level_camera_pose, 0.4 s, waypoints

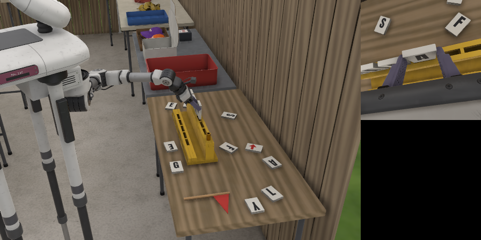R 68 923 1718, 63 76 14, 16 5 -99, 55. Base. Camera 1120, -1 51 86, 100 2 0
R517731680563576514516505401055 B500500500

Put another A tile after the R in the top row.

R517734681563576514516505401045 B501500500
